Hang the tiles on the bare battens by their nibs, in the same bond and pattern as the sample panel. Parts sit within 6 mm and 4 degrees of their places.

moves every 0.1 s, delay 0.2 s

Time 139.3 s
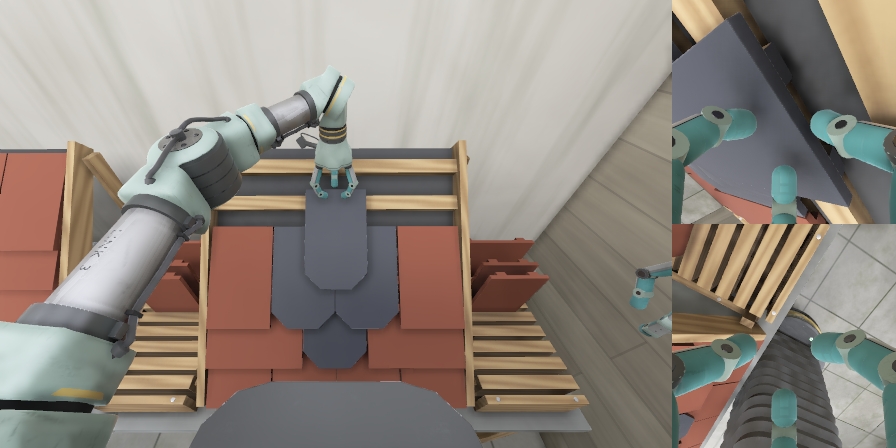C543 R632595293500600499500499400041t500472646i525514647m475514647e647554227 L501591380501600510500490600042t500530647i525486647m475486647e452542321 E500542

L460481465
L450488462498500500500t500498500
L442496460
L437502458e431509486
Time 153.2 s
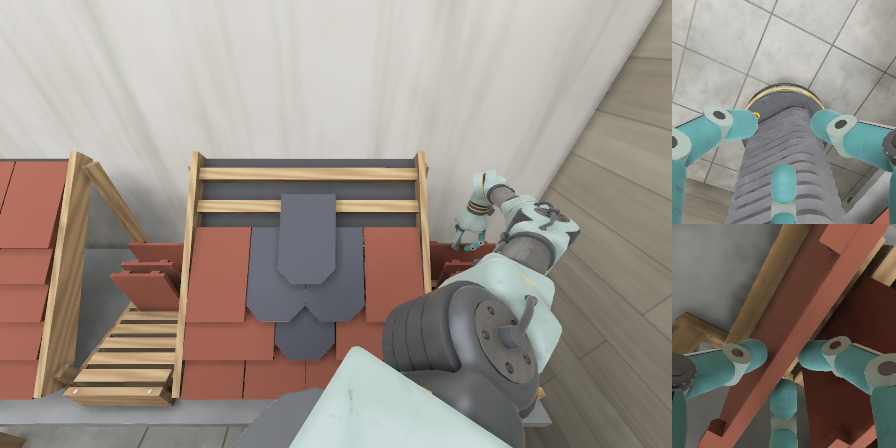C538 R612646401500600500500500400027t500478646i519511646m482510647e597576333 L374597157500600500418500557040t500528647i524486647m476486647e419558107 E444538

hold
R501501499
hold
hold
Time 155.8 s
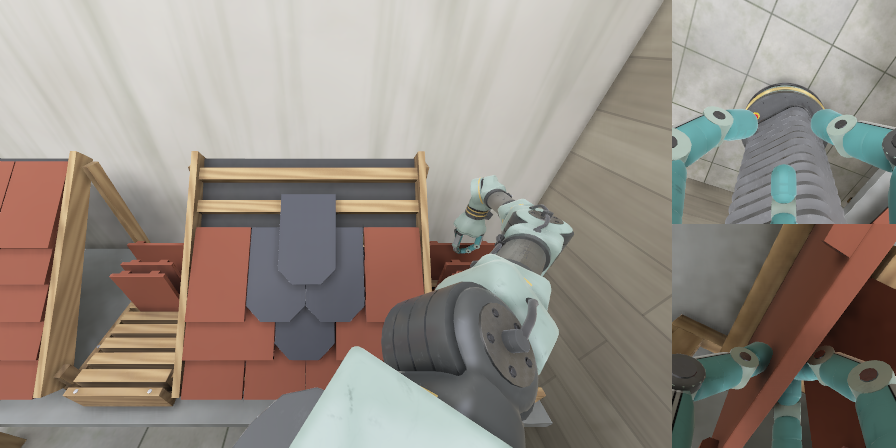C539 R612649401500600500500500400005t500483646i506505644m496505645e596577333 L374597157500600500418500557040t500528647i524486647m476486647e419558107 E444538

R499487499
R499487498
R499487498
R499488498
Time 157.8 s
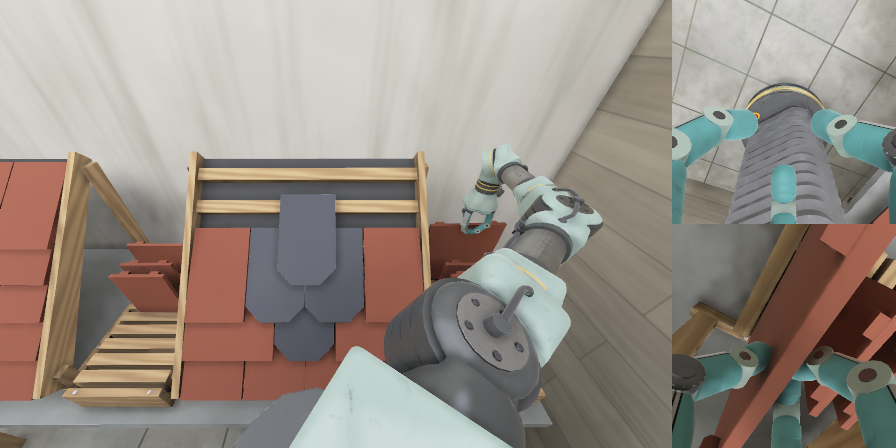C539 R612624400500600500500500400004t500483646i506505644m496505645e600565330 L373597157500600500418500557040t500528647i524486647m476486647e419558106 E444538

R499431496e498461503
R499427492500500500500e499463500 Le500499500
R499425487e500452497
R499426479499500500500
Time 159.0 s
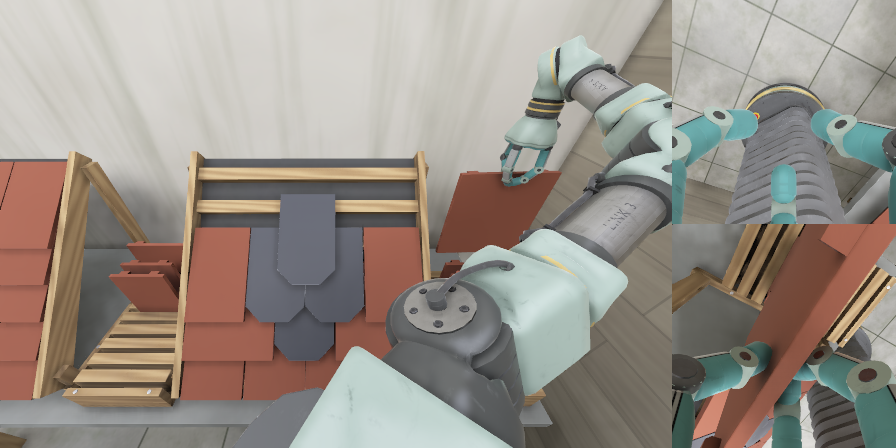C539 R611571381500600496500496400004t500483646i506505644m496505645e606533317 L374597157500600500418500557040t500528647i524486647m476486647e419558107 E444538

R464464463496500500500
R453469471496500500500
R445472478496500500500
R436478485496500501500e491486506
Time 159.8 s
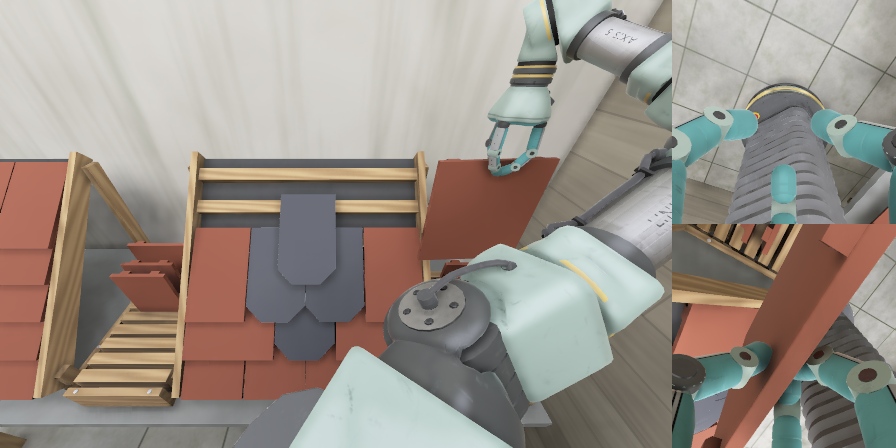C539 R584556363501599488500488401004t500483646i506505644m496505645e606520306 L374597157500600500418500557040t500528647i524486647m476486647e419558107 E444538

R426504500496500501500e478498536
R429508501497501501500e478506540
R433511501497501501500e477514543
R441511501497501501500e477517542
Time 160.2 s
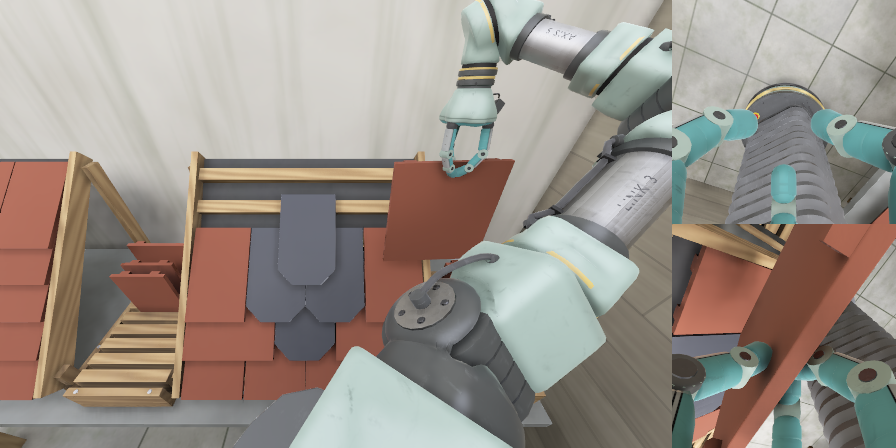C539 R559558364501599484500484401004t500483646i506505644m496505645e599519319 L374597157500600500418500557040t500528647i524486647m476486647e419558107 E444538

R448510501497500501500e477518539
R458508501e480515532
R466505500498500501500e482512526
R476502499e486508519
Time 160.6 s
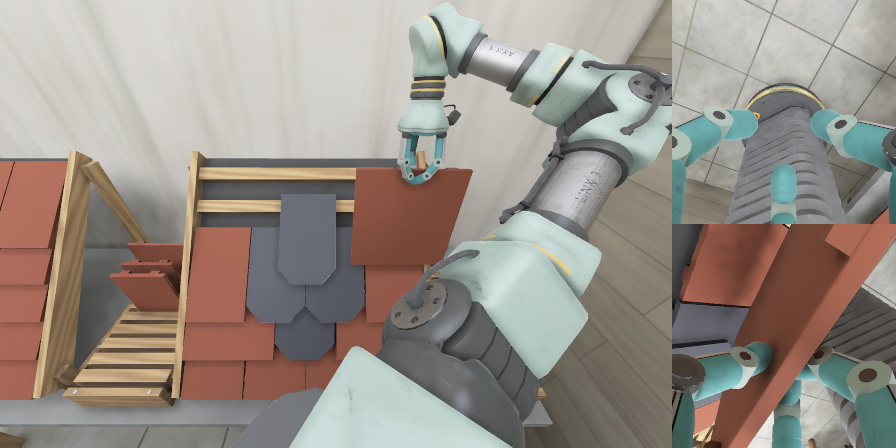C539 R541563365501598481500481402004t500483646i506505644m496505645e592524331 L374597157500600500418500557040t500528647i524486647m476486647e419558106 E444538

R484499498e490506513
R492497498e494502507
Re496499503
R499495498
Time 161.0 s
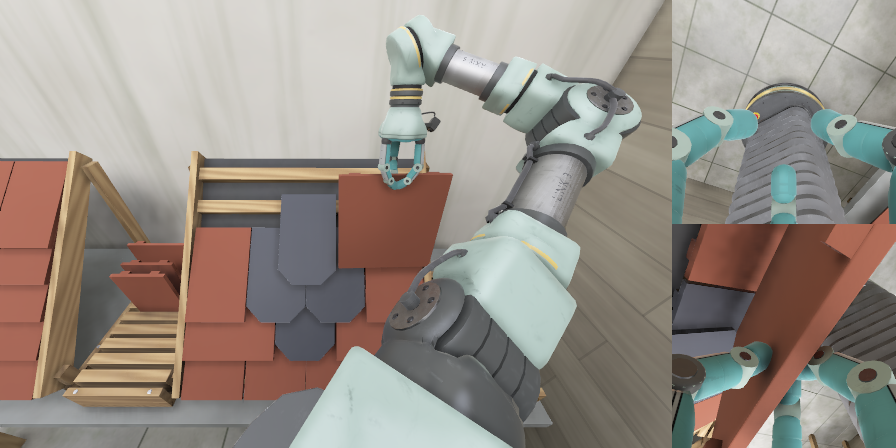C539 R535565365500598480500480402004t500483646i506505644m496505645e589528336 L374597157500600500418500557040t500528647i524486647m476486647e420558106 E444538

hold
hold
hold
hold
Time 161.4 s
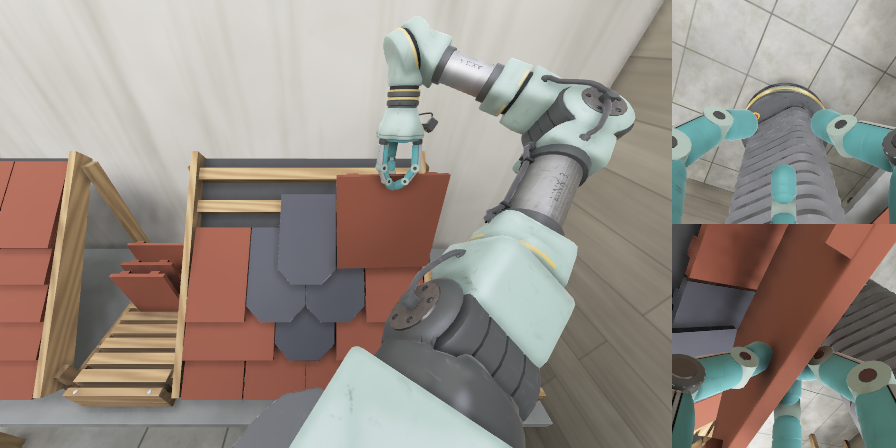C539 R534565365500598480500480402004t500483646i506505644m496505645e588528337 L374597157500600500418500557040t500528647i524486647m476486647e420558106 E444538

hold
R501493496
R501493495
hold
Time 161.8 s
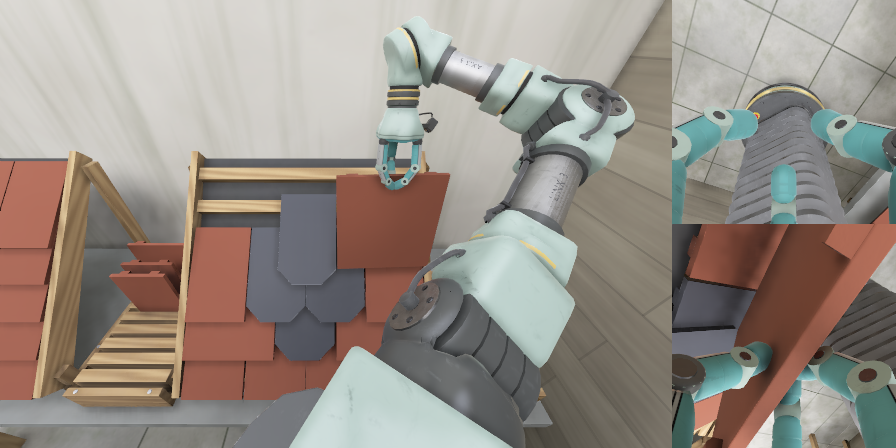C539 R534565365500598480500480402004t500483646i506505644m496505645e588528337 L374597157500600500418500557040t500528647i524486647m476486647e420558106 E444538

hold
R501494497
hold
hold
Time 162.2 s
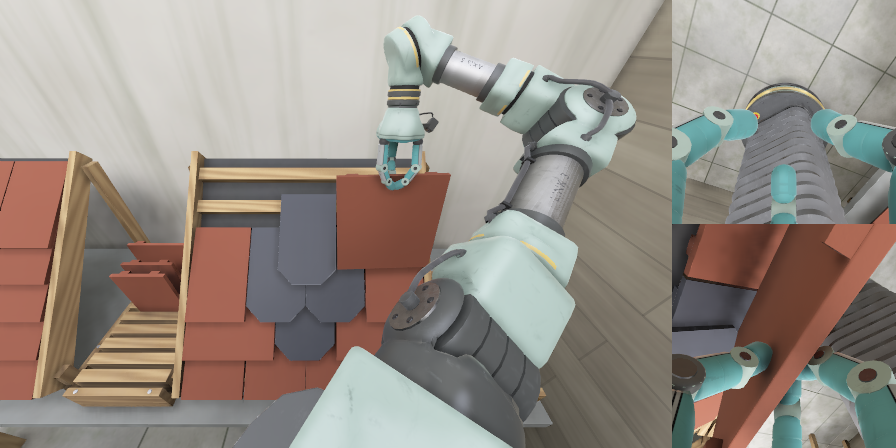C539 R534565365500598480500480402004t500483646i506505644m496505645e589528337 L374597157500600500418500557040t500528647i524486647m476486647e420558107 E444538

R501497498
R501500498
R502506498
R502512499499500501500
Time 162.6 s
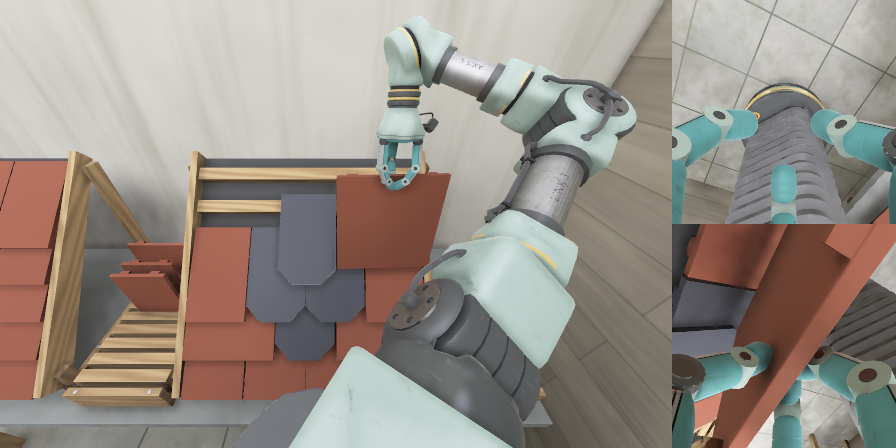C539 R534565365500598480500480402004t500483646i506505644m496505645e589528337 L374597157500600500418500557040t500528647i524486647m476486647e420558106 E444538

R502516503500500501500
R502517510
R502514518502500501500
R502512527504501500500
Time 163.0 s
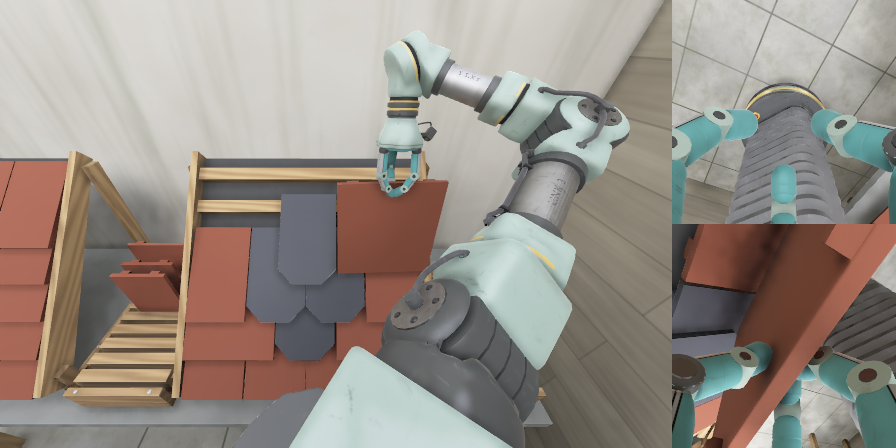C539 R535570366499598479500479402004t500483646i506505644m496505645e590531337 L374597157500600500418500557040t500528647i524486647m476486647e420558107 E444538

R501511532506500500500
R501511536507500500500
R500513537507500500500
R500515537507500500500
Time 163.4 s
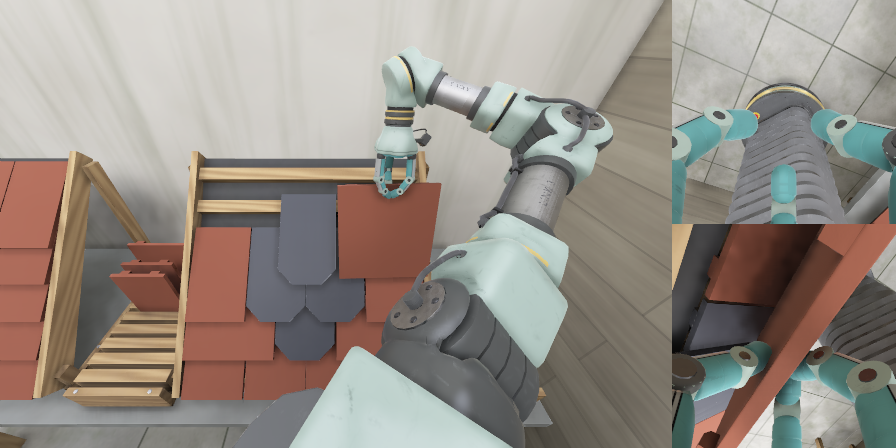C539 R535576376499599483500483401005t500482647i506505643m496505645e588535341 L374597157500600500418500557040t500528647i524486647m476486647e420558107 E444538

R500516536507500500500m528481472
R500518534507500500500t500530481i474485477
R501518532507500500500
R501518529508500500500i475485478
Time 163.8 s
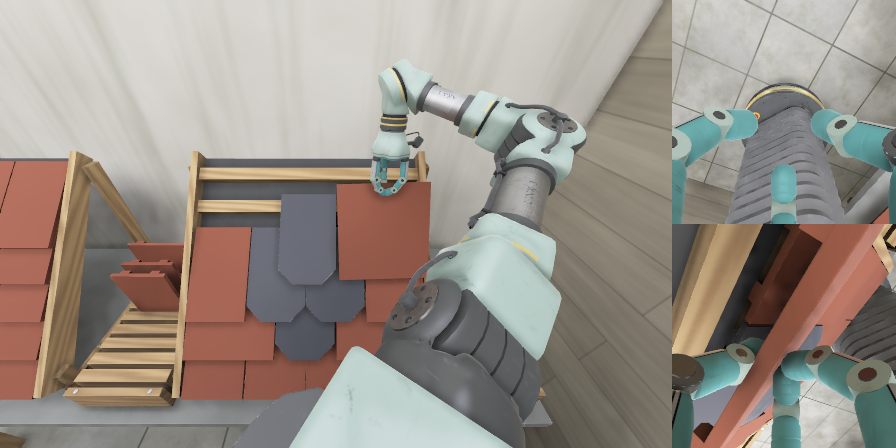C539 R535583387499599488500488401006t500479648i506504643m497504644e584538345 L374597157500600500418500557040t500528647i524486647m476486647e420558107 E444538

R501517526509500500500
R500515523511500500500m528479473
R500513519512500500500
R500511516513500500500
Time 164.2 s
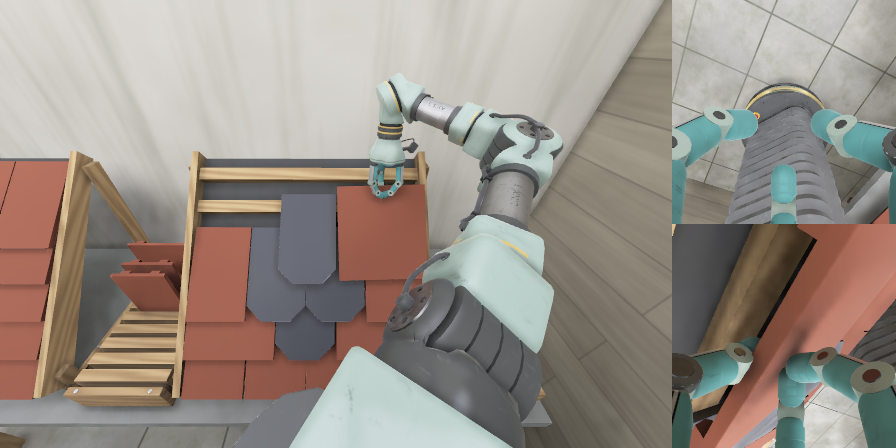C538 R535589395498600490500490400011t500478648i506508643m497509644e581543348 L374597157500600500418500557040t500528647i524486647m476486647e420558107 E444538

R500509512514500500500
R500507509513499500500
R500504506513499500500
R500506506
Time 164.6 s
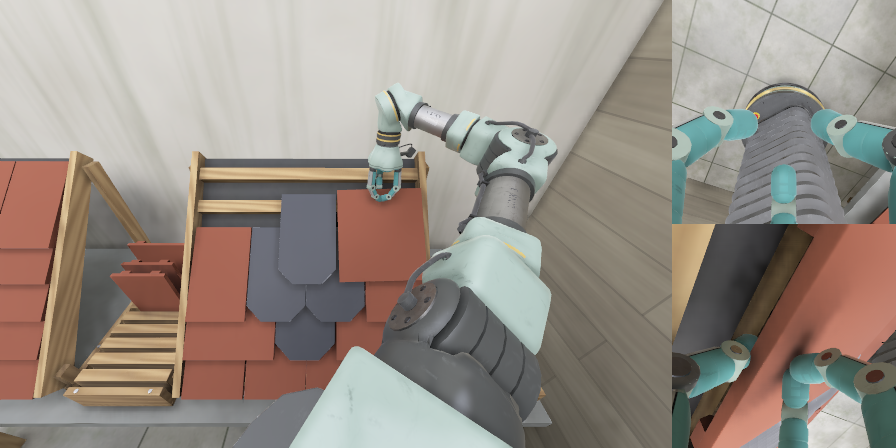C538 R535593398498600497499497400016t500475649i507510643m498511644e582544348 L374597157500600500418500557040t500528647i524486647m476486647e420558108 E444538

R500506507511500499500
hold
R501504508
hold
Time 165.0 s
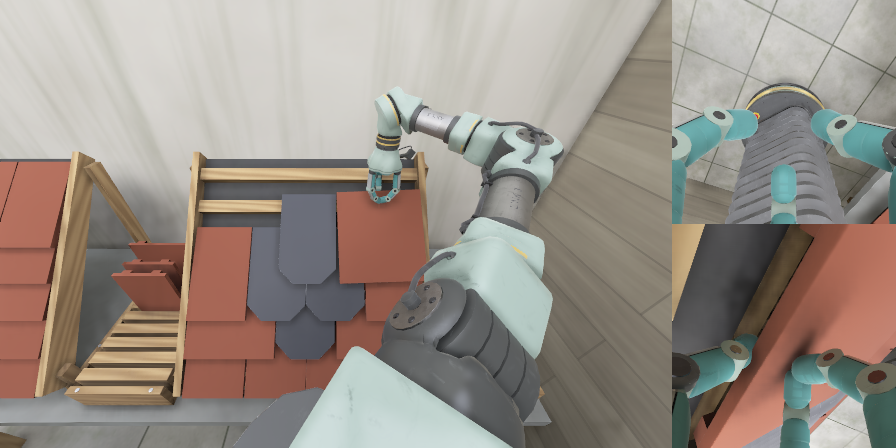C538 R535594399498600500499500400017t500475649i507511643m498512645e583544349 L374597158500600501418500557040t500528647i524486647m476486647e419558109 E444538

hold
hold
R503496504507499500500
hold
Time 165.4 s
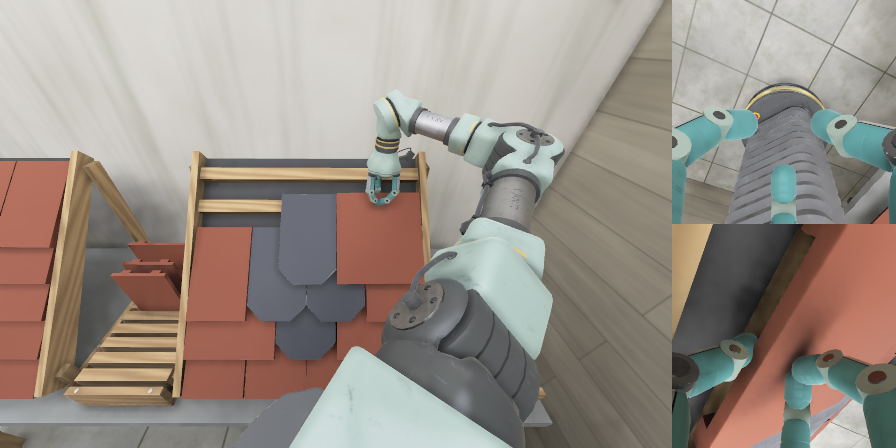C539 R535596399498600501499501400018t500474650i506511643m497513645e584544347 L374597157500600500418500557040t500528647i524486647m476486647e420558107 E444538

hold
R501498503t500536481i474478478m528474473
Rt500528485i482483486m520480482
Rt500512493i501494498m499492495
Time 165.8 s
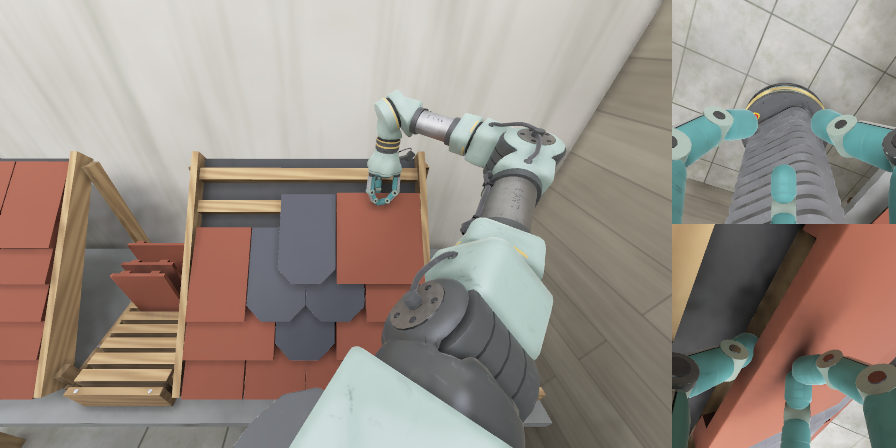C538 R535596399498600502499502400019t500474650i506511643m497513645e583544347 L374597157500600500418500557040t500528647i524486647m476486647e420558107 E444538

Rt500500496i516502503m482502501
Rt500498497i519504504m480503502
R501497502t500497497i521504504m480504503
Ri516503503m489501502
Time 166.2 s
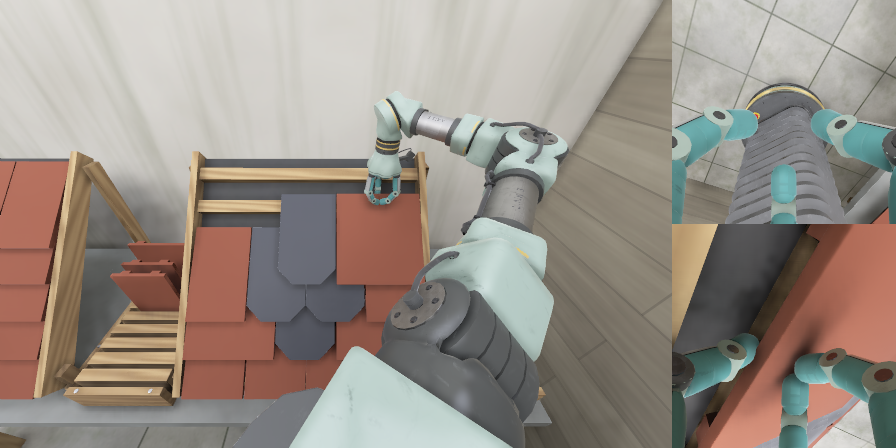C538 R535596400498600506500506400030t500472648i516513645m485514645e584544347 L374597157500600501418500557040t500528647i524486647m476486647e420558108 E444538

Rm496499501
Ri500499500m500499500
R501497499i495499500
R502493497
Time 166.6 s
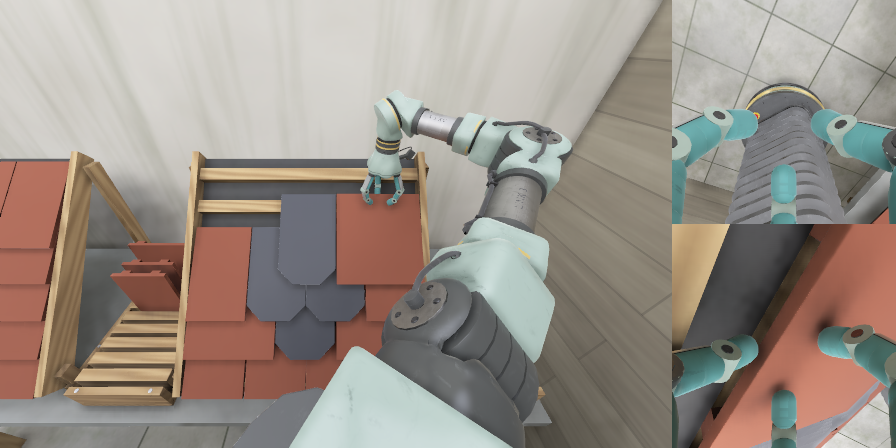C538 R535595400498600508500508400044t500473645i531516647m474515647e585543346 L374597157500600500418500557040t500528647i524486647m476486647e419558108 E444538

R504487493t500497501i496499500
R507483488
R513481482499500500500t500500501e512489488
R520482476t500501501
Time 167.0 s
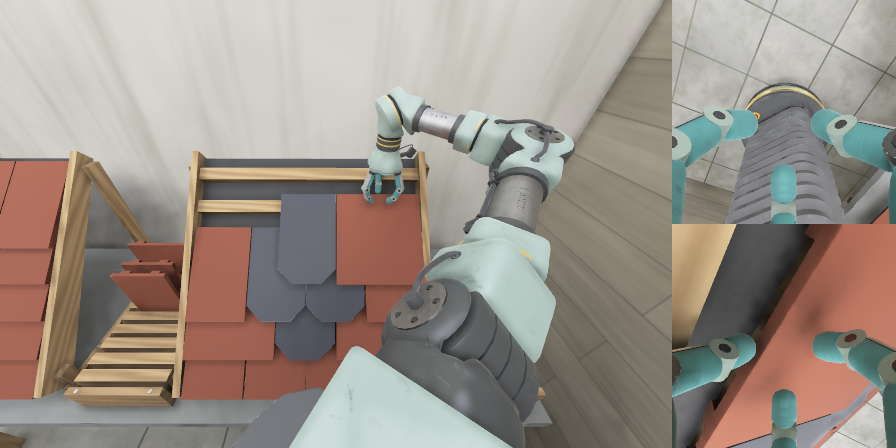C539 R535592399499600508500508400042t500470646i525514647m475515647e586542344 L374597157500600500418500557040t500528647i524486647m476486647e420558107 E444538

R530488470499500500500
R539497466
R548508462498500500500
R554517460e538491451
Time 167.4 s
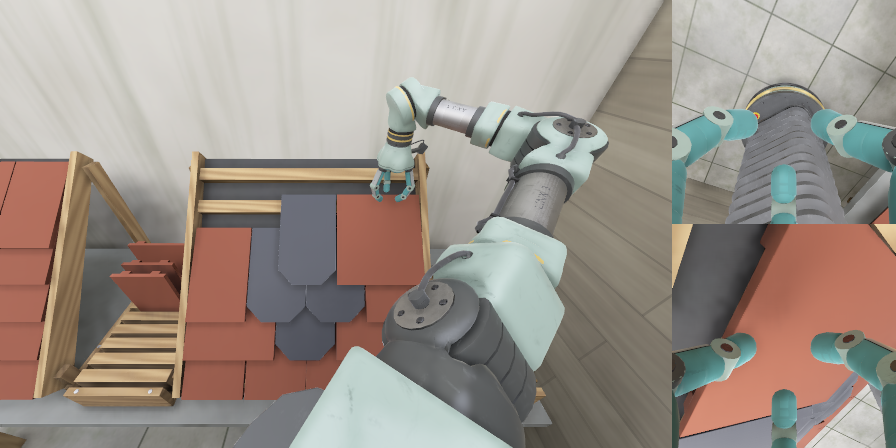C538 R543589391499600507500507400041t500471647i525514647m475515647e593537337 L374597157500600500418500557040t500528647i524486647m476486647e420558107 E444538

R557523460497500500500e537497450
R558527461
R558530465
R558533469498500499500
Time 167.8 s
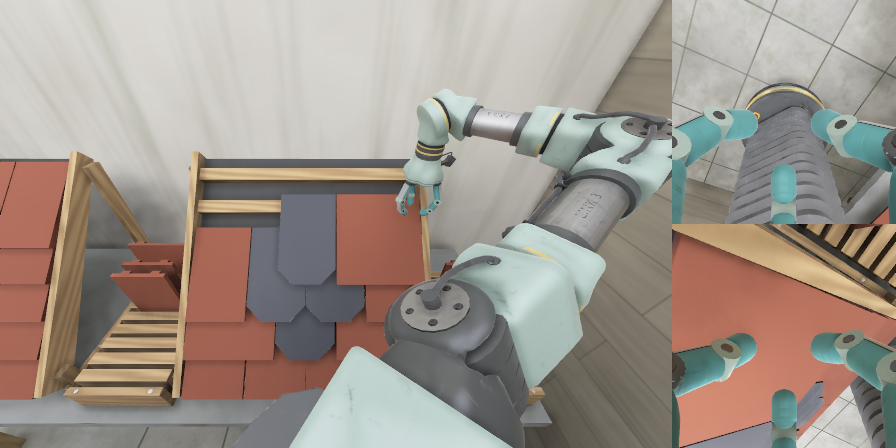C538 R559595380499600505500505400041t500471647i525514647m475515647e604535322 L374597157500600500418500557040t500528647i524486647m476486647e419558107 E444538

R558536475
R558539480498500499500e518513467
R559542486
R559545489498500500500
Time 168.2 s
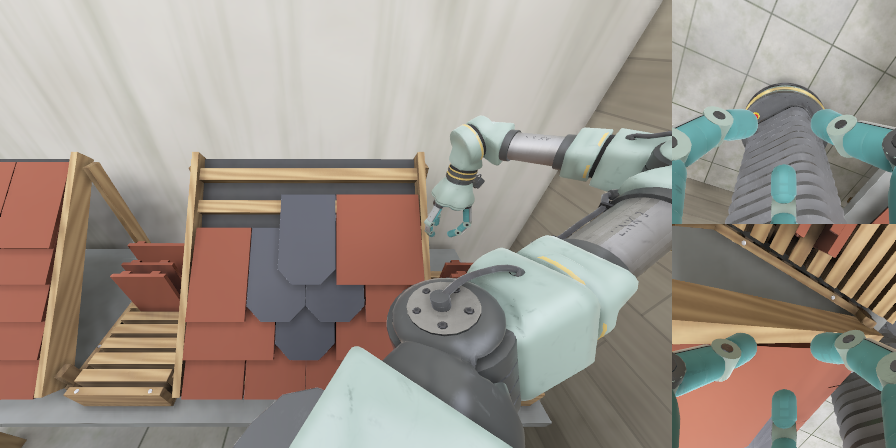C538 R577606371499600503500503400041t500471647i525514647m475515647e611536309 L374597157500600500418500557040t500528647i524486647m476486647e419558108 E444538

R559547491
R557547492
R553546493499500499500
R547543494e505522495
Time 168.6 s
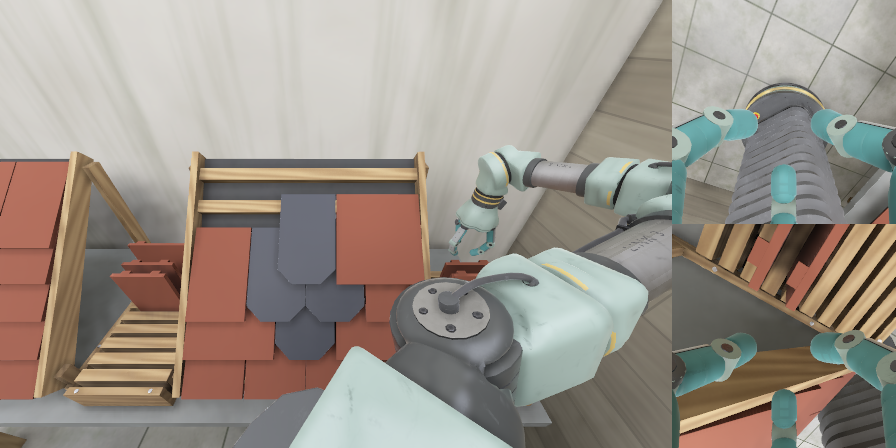C538 R593618369499600502500502400041t500471647i525514647m475515647e614541304 L374597157500600500418500557040t500528647i524486647m476486647e419558108 E444538

R539538495499500499500e504522496
R531531496
R521523497
R512516498
